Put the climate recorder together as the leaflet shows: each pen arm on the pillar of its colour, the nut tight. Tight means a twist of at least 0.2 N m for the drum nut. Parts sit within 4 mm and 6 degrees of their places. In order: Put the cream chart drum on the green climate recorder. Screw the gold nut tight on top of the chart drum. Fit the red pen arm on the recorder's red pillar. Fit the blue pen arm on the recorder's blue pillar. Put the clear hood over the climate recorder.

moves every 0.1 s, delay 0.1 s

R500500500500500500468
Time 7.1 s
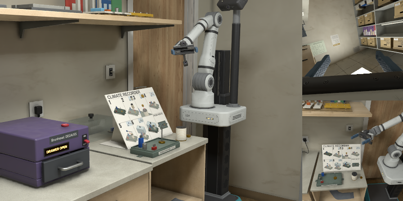C509 R544515780501506400600490500110e597470902

R500502501501500504500
R501506502504500510500
R501511502507499518500
R501514503509498525500
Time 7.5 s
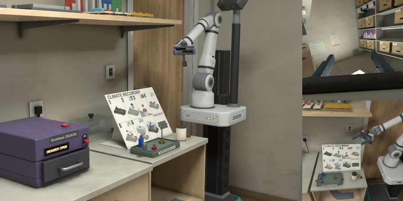C509 R544517781500511401600501500084e597470903

R501517504511497529500
R502518505511495530500
R501517504511494529500
R500517503512494529500
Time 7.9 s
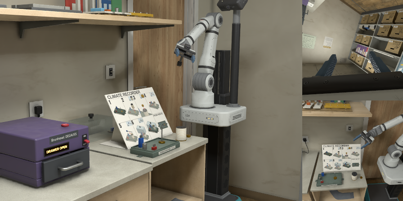C509 R545525782497528404588547511078e598471906

R501518504512492529500
R501518505512491528500
R501517504513490527500
R501517503513489527500
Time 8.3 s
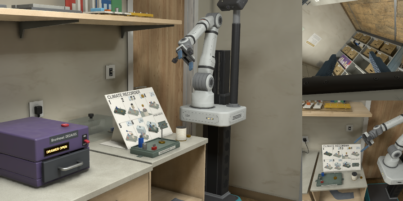C509 R545533784494543410557575532078e597471907

R500517504513488527500
R500517504513487526500
R500516504513486525500
R500516504514485524500
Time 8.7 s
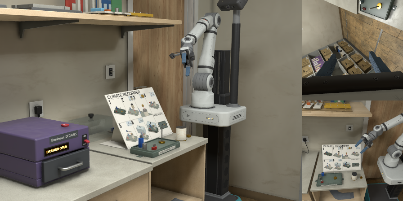C509 R545539786491556417522582553078e596471907

R499516504514484524500
R499516504514483523500
R500516504515482522500
R500515503515481521500
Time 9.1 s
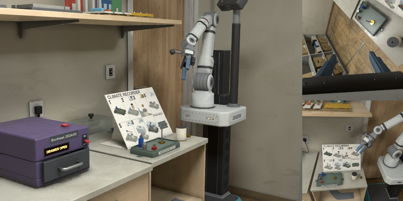C509 R545546787487568428478569569078e593470905

R499515503515480520500
R498514503515480520500
R498513503515479519500
R498513503516478517500
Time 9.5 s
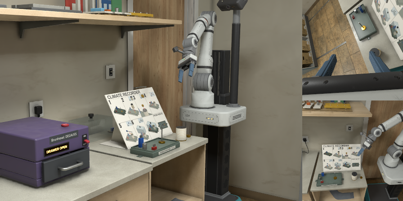C509 R545553788484580442436536568078e588468900

R497511501516477515500
R496510500516477514500
R497508501513480511500
R498506501510485508500
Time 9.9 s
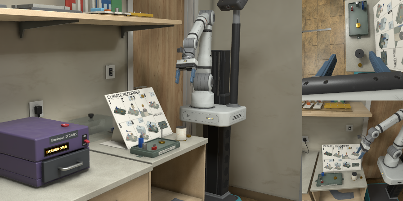C509 R543558789483588456412506547078e584467893

R498503500506491504500
hold
R500500500
hold
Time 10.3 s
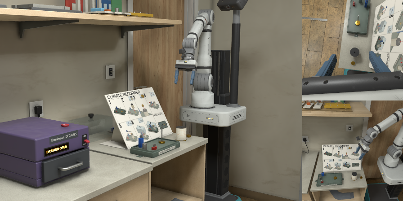C509 R543559789483590460408500540078e584467891

hold
R500502500
R500505500e500505500
R500510500e500512501
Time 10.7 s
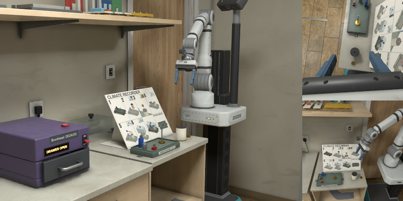C509 R543560789483590460408500540078e584467890

R500516500e500517501
R500520500e500519500
R500524500e499520498
R500525500e499520498
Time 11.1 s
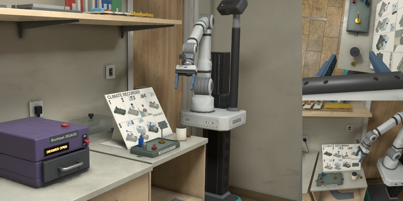C509 R543569789483590460408500540078e583475890

R500522500e500520499
R500520500e500520501
R500519500e500521501
R500520500e500521501
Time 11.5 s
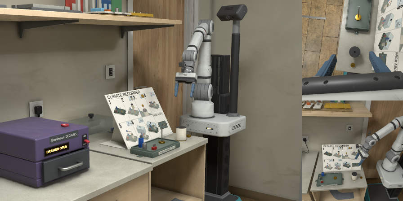C509 R543577789483590460408500540078e583482890

R500521500e500521500
R500520500e500521501
R500520500e500521501
R500520500e500521501
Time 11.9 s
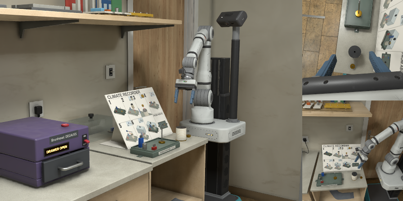C509 R543587789483590460408500540078e583494890

R500521500e500521500
R500521500e500521500
R500521500e500521500
R500520500e500521501
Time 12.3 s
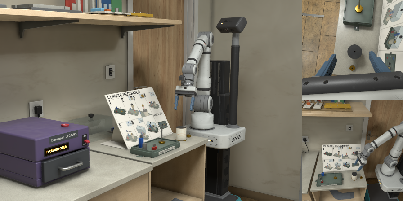C509 R543597789483590460408500540078e583503890

R500521500e500521500
R500521500e500521500
R500521500e500521500
R500519500e500521501
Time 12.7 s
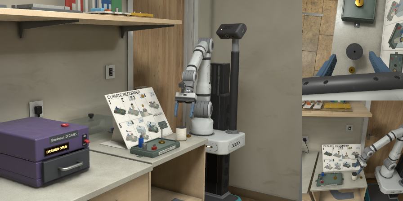C509 R543606789483590460408500540078e583512890

R500516500e501521503
R500511500e501517503
R500505500e501509502
hold
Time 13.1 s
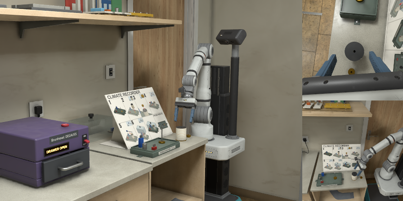C509 R543611789483590460408500540078e584519891

hold
hold
hold
R498509501500499501500
R497518501
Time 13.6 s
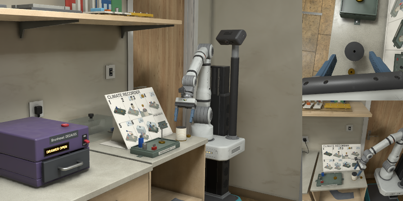C509 R542612789483590460408500539078e583519890

R495524497
R495525493
R495527491
R495525490
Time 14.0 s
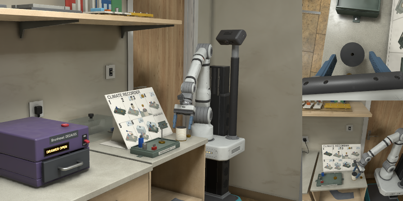C509 R540624786483590460408500539078e580519881

R496519491
R498513494
R499506498
hold
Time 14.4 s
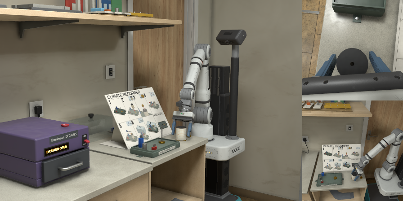C509 R539630784483590460408500539078e577519875

R500500500
R500500500500500500493
hold
hold
R500500500500500500493
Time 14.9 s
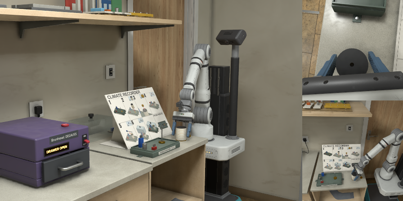C509 R539630784483590460408500539071e577519875

hold
R500500500500500500493
hold
R500500500500500500493
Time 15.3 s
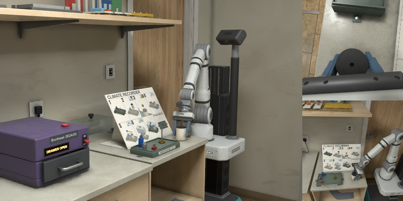C509 R539630783483590460408500539057e577519874

hold
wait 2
R500500500500500500493
R500500500500500500504
hold
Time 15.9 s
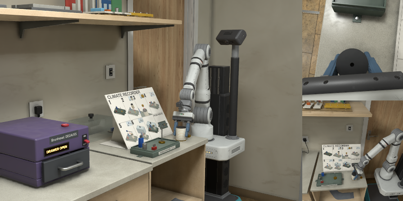C509 R539630783483590460408500539055e577519874

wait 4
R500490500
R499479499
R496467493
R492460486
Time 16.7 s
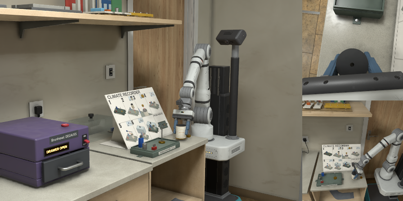C509 R539624783483590460408500539055e579519878

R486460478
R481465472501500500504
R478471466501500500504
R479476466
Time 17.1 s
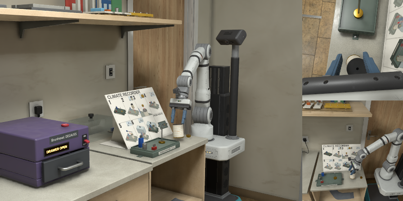C509 R533609775483590460408500539048e578519876

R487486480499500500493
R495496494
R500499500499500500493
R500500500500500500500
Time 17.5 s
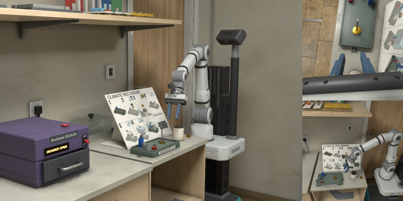C509 R527602766483590460408500539036e574520869

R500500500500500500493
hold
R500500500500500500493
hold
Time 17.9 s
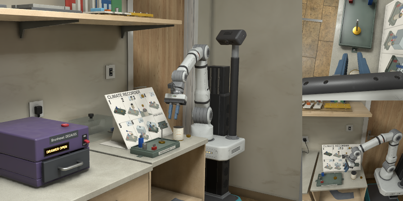C509 R527602766483590460408500539018e574520869

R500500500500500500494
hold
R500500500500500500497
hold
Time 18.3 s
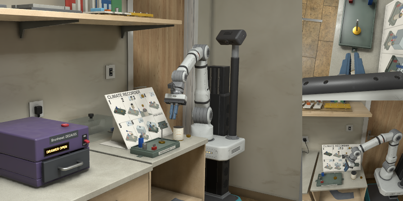C509 R527602766483590460408500539007e574520869

R501500502500500500540
R504502509500500500540
R507505517500500500540
R512510529500500500540
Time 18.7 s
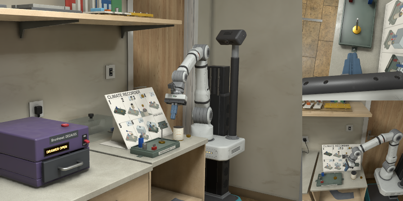C509 R528603767483590460408500539003e575520870

R516513538499500500540
R517514542499500500540
R516514540500500500540
R513511530501500500539
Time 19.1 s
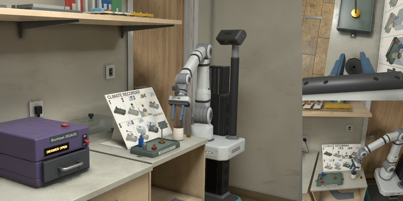C509 R534608782483590459408500539039e581519883

R509506520
R504503510
R501501503
hold
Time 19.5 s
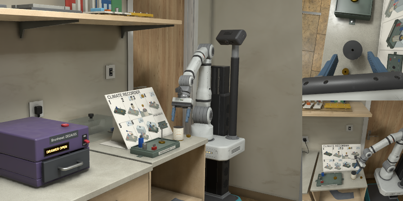C509 R538611792483590460408500539078e585519891

hold
R499508498
R498517495
R497523492
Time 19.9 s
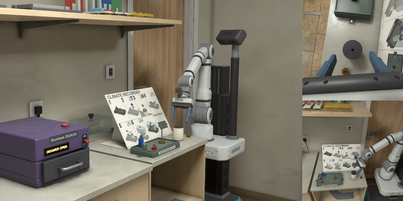C509 R538614791483590460408500539078e583519888

R496524490
R495525490
R496525490
R497519492
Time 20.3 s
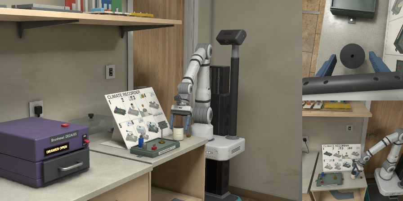C509 R536623787483590460408500539078e580519881

R498513494
R498506497
hold
R500499500
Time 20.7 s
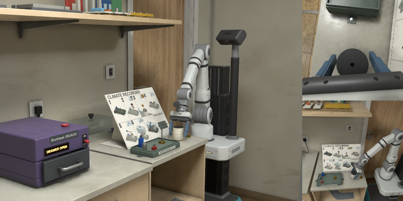C509 R535630785483590460408500539078e576519874

R500499500499500500493
hold
hold
R501500500500500500493
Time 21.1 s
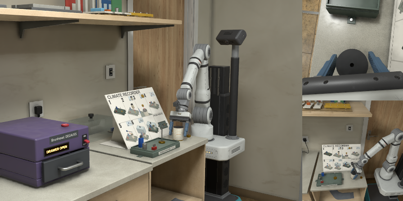C509 R535630785483590459408500539071e577519874

hold
R500500500500500500493
hold
R500500500500500500493
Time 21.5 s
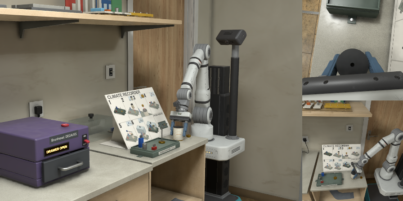C509 R535630785483590459408500539057e577519874

hold
R500500500500500500493
hold
hold
R500499500500500500504
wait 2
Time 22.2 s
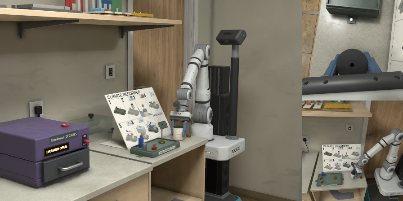C509 R535630784483590459408500539054e577519874

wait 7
R500489500
R499478499
R497467494
R493461487
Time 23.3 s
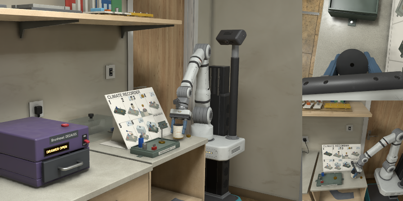C509 R535625784483590459408500539054e578519877

R487460478501500499500
R483465471
R480470466
R479473464
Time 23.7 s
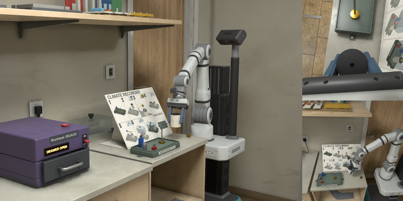C509 R530609775484590460408501539054e577519876

R478476462
R478478461
R478480460
R479483461
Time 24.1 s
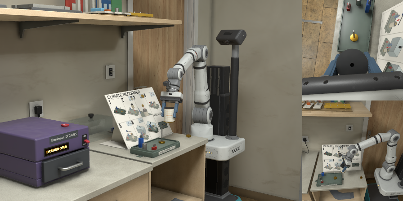C509 R521598759484590460408501539054e571522863

R482490466500501500500
R486497474
R492505485
R497511494
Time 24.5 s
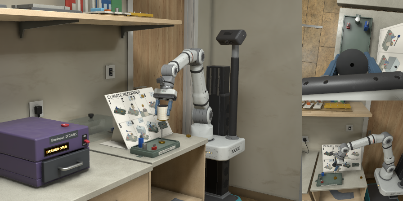C509 R512594744484591461408501540054e563527848

R500508499
R500503500
hold
hold
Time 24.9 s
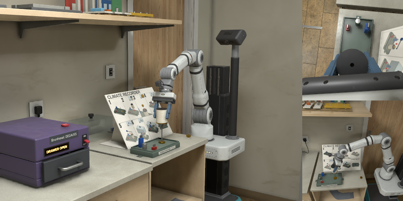C509 R512597743483590461408501540054e563527847

hold
R501501500
R501503500
R501504501
R501504501
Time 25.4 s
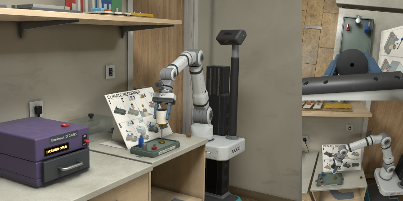C509 R512598743483590461408501540054e563527847

R501504500
R500504500
R500504501
R500504501
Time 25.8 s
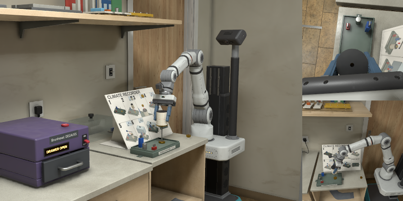C509 R512600743483590460408501540054e563527847

R500504500
R500504500
R501504500
R501504500
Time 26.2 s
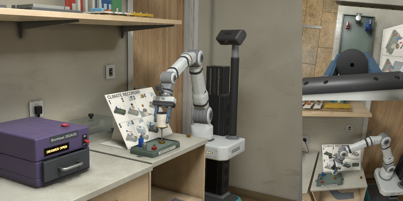C509 R512603743484590461408501540054e562528847

R500504501
R500504501
R500505501
hold
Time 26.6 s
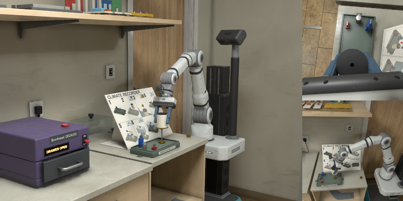C509 R512603743483590460408501540054e562527847

R500500500
hold
hold
hold
hold
